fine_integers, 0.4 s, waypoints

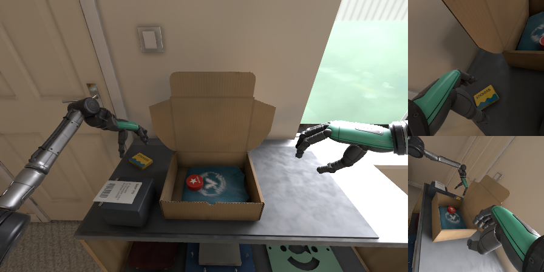R 476 -222 1029, 22 36 -91, 50 76 42, 40, tips 15 19 124, 21 74 126, 4 74 125, -13 75 122, -28 77 109. L 668 305 902, -1 0 -100, -83 55 0, 90, tips 15 6 124, 21 -96 127, 4 -100 126, -13 -101 122, -28 -100 104. Base. Camera 155 6 1301, 83 6 -55, 6 -100 -1
47631,-22238,102946,8488,28399,6303,4000,1473,1924,12424,2125,7439,12567,403,7409,12536,-1283,7454,12155,-2782,7739,10931,66802,30498,90198,14862,-27595,13,8954,1530,640,12449,2088,-9606,12703,444,-10023,12568,-1266,-10053,12181,-2761,-10027,10443,0,0,0

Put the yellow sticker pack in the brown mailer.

47614,-22242,102952,8484,28402,6312,4047,1478,1923,12424,2129,7444,12566,406,7415,12533,-1285,7442,12151,-2769,7749,10933,69406,30982,85482,15094,-27701,-120,8979,1538,641,12448,2111,-10071,12568,449,-10006,12569,-1262,-10070,12178,-2756,-10042,10435,0,-1,-2
